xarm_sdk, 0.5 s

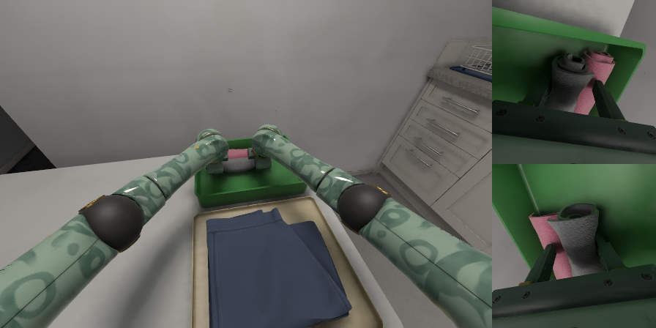R 755 -111 38, 57 2 -82, -82 -5 -57, 60. L 749 49 39, 58 4 -81, 81 5 58, 62. Base. Head -6 42. Camera 195 -9 525, 74 -8 -67, -10 -99 0
right.set_servo_cartesian([755.0, -110.7, 38.1, -145.1, -0.6, -86.7])
right.set_gripper_position(467)
left.set_servo_cartesian([749.3, 48.6, 39.2, 144.5, -0.3, 93.9])
left.set_gripper_position(478)
base.move(0.0, 0.0, 0.0)
head.move(-6.0, 41.9)

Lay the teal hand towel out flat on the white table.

right.set_servo_cartesian([746.7, -111.6, 81.9, -142.8, -0.5, -86.6])
right.set_gripper_position(519)
left.set_servo_cartesian([740.9, 48.2, 84.1, 141.9, -0.7, 93.8])
left.set_gripper_position(516)
base.move(0.0, -0.2, 0.0)
